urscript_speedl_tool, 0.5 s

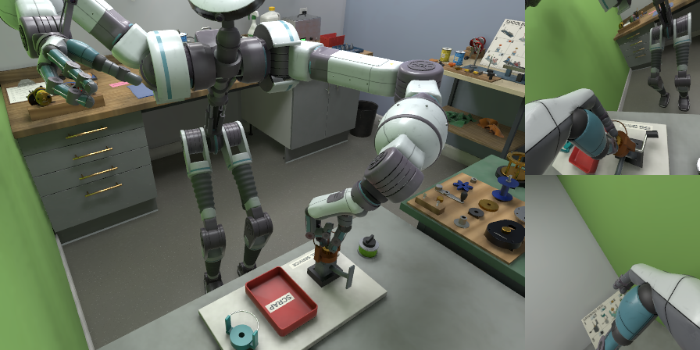R -265 215 629, 89 38 -26, -20 -19 -96, 119, tips 21 -14 152, 30 130 154, 6 130 155. L 148 608 649, 1 100 0, 95 -1 -31, 0, tips 15 -41 154, 25 -65 154, 9 -54 86. Base. Camera 735, 0 54 84, 100 0 0

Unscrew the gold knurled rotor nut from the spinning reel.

speedl(in_tool([0.006, 0.002, -0.004, 0.00, 0.00, 0.00]), a=5) # right
rq_move(0) # right
set_thumb([0.000, 0.000, 0.000]) # right
set_index([0.000, 0.000, 0.000]) # right
set_middle([0.000, 0.000, 0.000]) # right
speedl(in_tool([0.001, 0.002, 0.000, 0.00, 0.01, -1.52]), a=5) # left
rq_move(255) # left
set_thumb([0.000, 0.000, 0.000]) # left
set_index([0.000, 0.000, 0.000]) # left
set_middle([0.000, 0.000, 0.000]) # left
set_base([0.000, 0.000, 0.000])
